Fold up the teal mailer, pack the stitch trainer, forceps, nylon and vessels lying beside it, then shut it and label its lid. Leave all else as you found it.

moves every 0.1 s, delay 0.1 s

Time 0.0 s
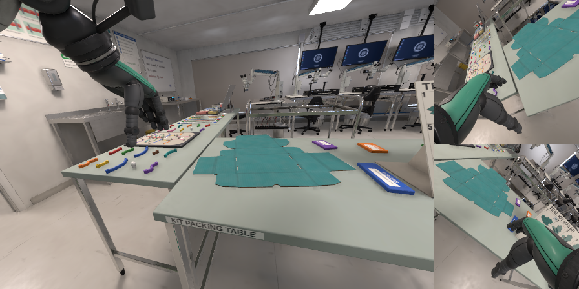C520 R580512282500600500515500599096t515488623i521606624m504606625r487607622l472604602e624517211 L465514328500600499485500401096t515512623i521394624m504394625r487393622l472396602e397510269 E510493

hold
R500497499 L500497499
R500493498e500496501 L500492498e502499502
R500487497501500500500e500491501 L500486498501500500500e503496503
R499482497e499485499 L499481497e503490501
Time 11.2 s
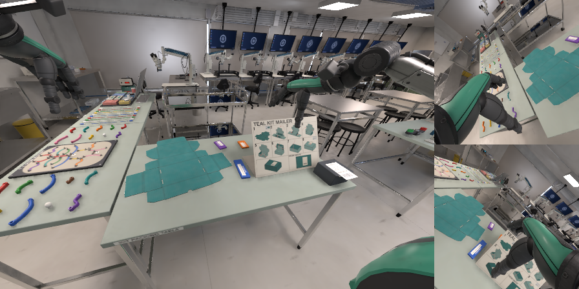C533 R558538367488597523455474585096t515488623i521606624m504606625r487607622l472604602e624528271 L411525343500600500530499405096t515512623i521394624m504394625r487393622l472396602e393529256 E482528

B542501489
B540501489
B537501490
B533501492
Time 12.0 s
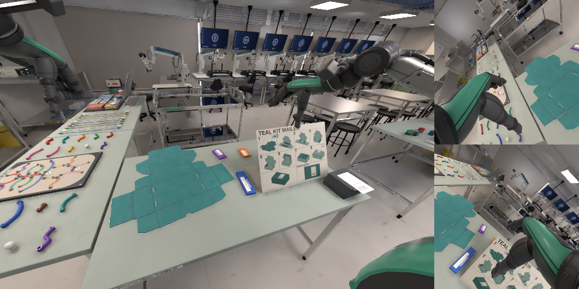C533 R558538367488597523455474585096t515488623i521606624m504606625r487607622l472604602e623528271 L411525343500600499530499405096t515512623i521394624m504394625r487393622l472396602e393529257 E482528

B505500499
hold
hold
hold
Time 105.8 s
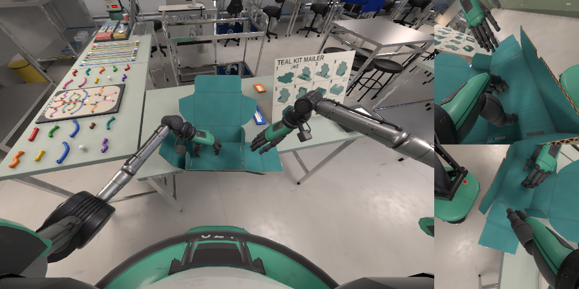C554 R565618335543590491412544520030t555604574i527643597m505653602r482645597l460623586e616554272 L491634341503600495402502481062t515492624i521415625m504415625r487414622l472412609e424591269 E500550

Lm500498501
hold
hold
hold
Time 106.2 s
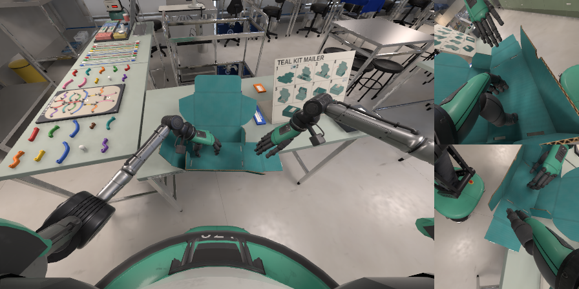C554 R568618333543590493411543515030t555604574i527643597m505653602r482645597l460623586e618553269 L492634341503600495402502481062t515492624i521415625m504415625r487414622l472412609e425591269 E500550

hold
R500499500 Lm500497501
R500499499
hold
hold
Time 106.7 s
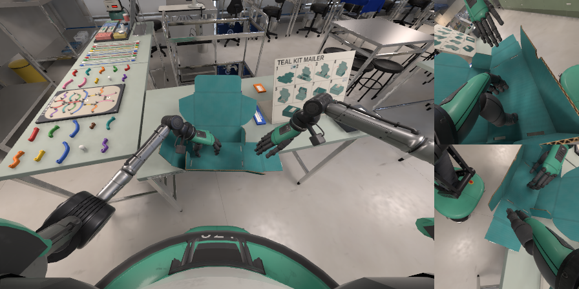C554 R568618332543590493411543515030t555604574i527643597m505653602r482645597l460623586e618552269 L492634341503600496402502481062t515492624i521415625m504415625r487414622l472412609e425591269 E500550

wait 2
Re498508498
Re496517495
Re494522493
R500500501e492524493
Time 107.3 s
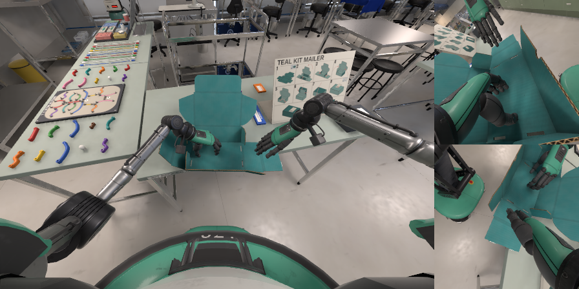C554 R568618332543590493411543515030t555604574i527643597m505653602r482645597l460623586e618555268 L492634341503600496402502481062t515492624i521415625m504415625r487414622l472412609e425591269 E500550

R501500501501500499500e490525493
Re488526493
Re486527493
Re483528494
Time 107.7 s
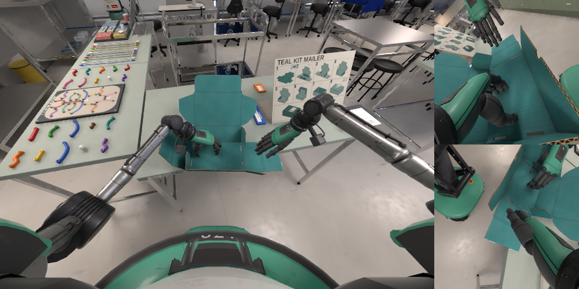C554 R568618332543590493411543516030t555604574i527643597m505653602r482645597l460623586e614566265 L491634341503600496402502481062t515492624i521415625m504414625r487414622l472412609e425591269 E500550

Re480528494
Re484520496
R500500500
Lm499497501
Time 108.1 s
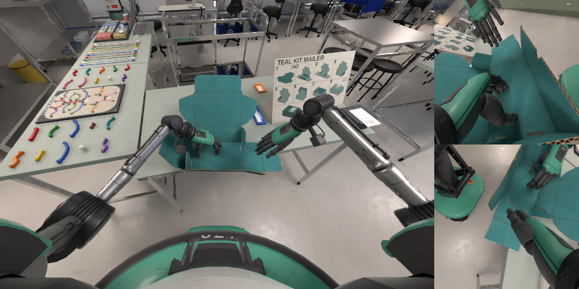C554 R568618332542590493411543516030t555604574i527643597m505653602r482645597l460623586e607576262 L491634341503600496402502481062t515492624i521415625m504414625r487414622l472412609e425591269 E500550

hold
hold
R505503487500506501500
R509506473500511503500
R512509460500515504500
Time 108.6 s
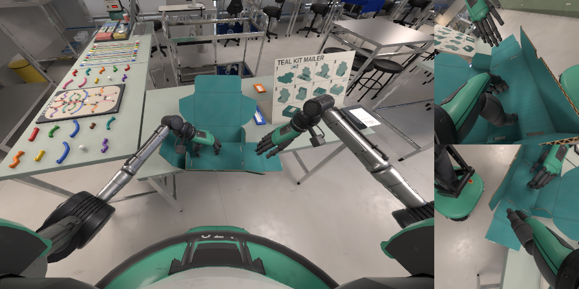C554 R569619331542590492412543518030t555604574i527643597m505653602r482645597l460623586e608576260 L492634340503600495402502481062t515492624i521415625m504415625r487414622l472412609e425591269 E500550

R512510456501517504500
R507511453501516504500e520484448
R501510453501513503500e515483450
R495509454501510503500e510484454
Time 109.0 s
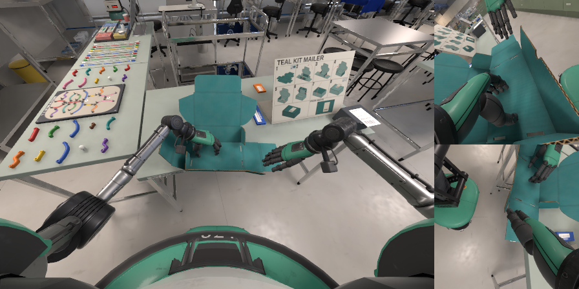C554 R573623313534593485416537539030t555604574i527643597m505653602r482645597l460623586e617571240 L491634341503600495402502481062t515492624i521415625m504415625r487414622l472412609e424591270 E500550

R492508455501508503500e503487455
R490509455500507502500 Lm500497500
R489508457500507502500i501500501
R482507470500505502500 Lm500497500
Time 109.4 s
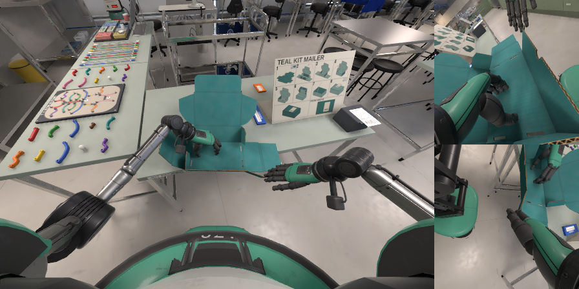C554 R570626294528594483420533550030t555604574i527643596m504653602r482645597l460623586e619566221 L491634340503600495402502481062t515492624i521415625m504414625r487414622l472412609e424591269 E500550

R476504486500503501500
R478502505i500500499
R487499519499498499500i500501498 Lm501498501
R499497527499496499500
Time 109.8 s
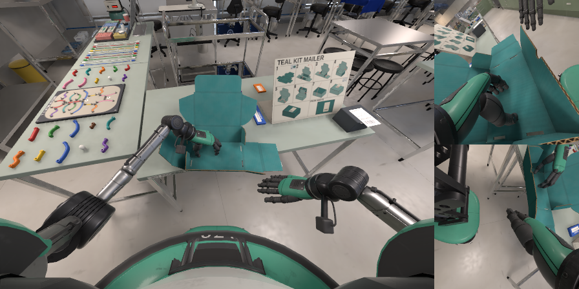C554 R561628287526595482422531555030t555604574i527643597m505653602r482645597l460623586e617567216 L491634341502600495402502481063t515492624i521415625m504414625r487414622l472412609e425591270 E500550

R508497529499495499500i500501498
R510496530499493499500i500502497 Lm500498501
R507495531499492498500i500502497
R503495532499490498500r499500500
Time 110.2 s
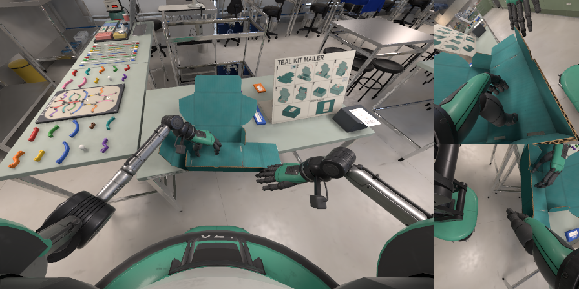C554 R563627298529594483419534548029t555604574i527641600m505653602r483645598l460623586e617571229 L491634341502600496402502481062t515492624i521415625m504414625r487414622l472412609e424591270 E500550

R499495532499489498500e488515534
R494494531499488497500
R490494530498488496500
R486494528498487496500r498502498
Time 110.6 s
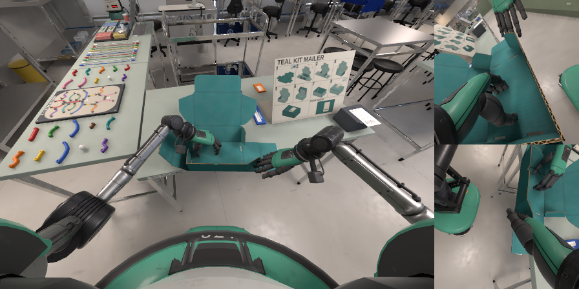C554 R563625311535593486414538534029t555604574i526641600m505653602r483644599l460623586e613576243 L491634341502600496402502481062t515492624i521415625m504414625r487414622l472412609e424591269 E500550

R482495527497486497500 Lm500499501
R478496524496486497500r499502498
R475496520493486496500m499502498r501500500
R473496515491486495500m499503497
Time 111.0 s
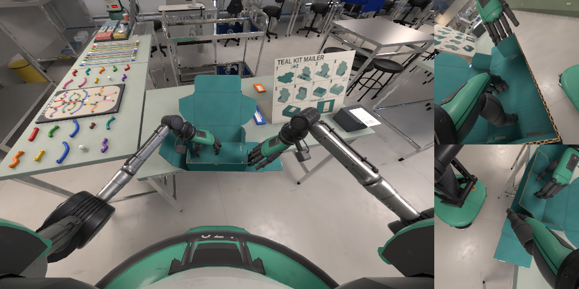C554 R556622322543590489411544515028t555604574i526641600m505651604r481646597l460623586e604580260 L491634341502600496402502481062t515492624i521415625m504414625r487414622l472412609e424591270 E500550

R472495509491486495500i500503497m499503497r501499501e473498537
R473495502492487495500m499501498e481493530
R477495498494489496500i501504495m500501499e487491524
R486497497497493498500m500499500e493494513 Lm500496501
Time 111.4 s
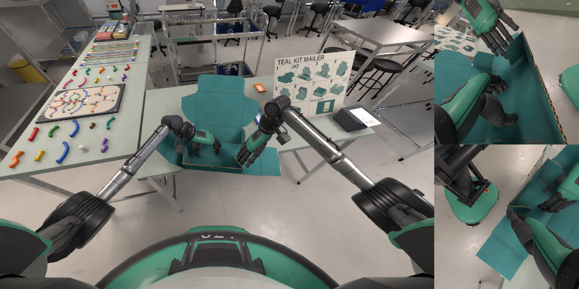C554 R546620326552584488415551491029t555604574i526641600m504654602r482645598l460623586e594580274 L492634340503600496402502481061t515492624i521415625m504416625r487414622l472412609e425591269 E500550

Ri502503496
Ri502503496 Lm500496501
Ri502503495
hold
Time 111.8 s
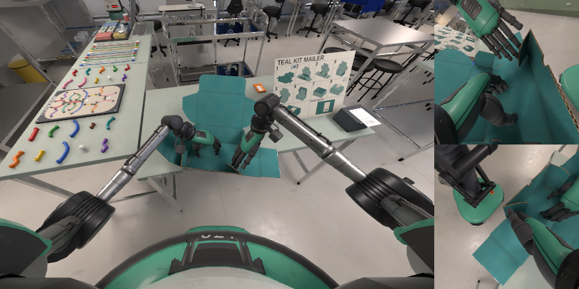C554 R543620326555583489417553484029t555604574i526643598m504653602r482645598l460623586e592578278 L491634341503600496402502481062t515492624i521415625m504416625r487414622l472412609e424591269 E500550

Lm500495501
Ri501501498
Ri501501498
hold
Ri501501499 Lm500495501
